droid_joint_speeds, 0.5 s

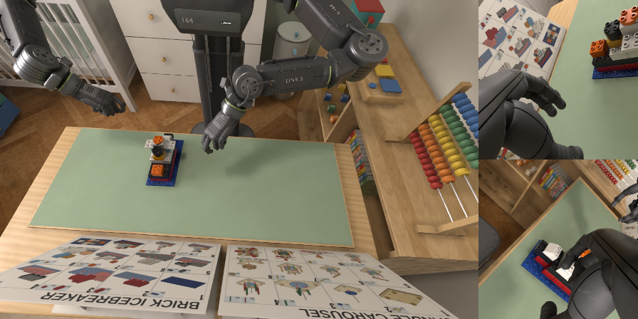R joints 62 85 -81 116 117 -59 -75, 345 -279 173, 0 0 -100, -3 100 0, 26, tips 13 12 90, 14 66 92, 6 36 62, -9 34 55, -18 33 50. L joints 71 44 -90 121 49 -57 40, 437 61 172, 0 0 -100, -71 70 0, 44, tips 13 -11 105, 20 -68 105, 5 -68 105, -9 -34 55, -18 -33 50. Torso joints 740. Base. Camera 803 132 700, -51 0 -86, -5 100 3

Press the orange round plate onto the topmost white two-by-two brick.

done
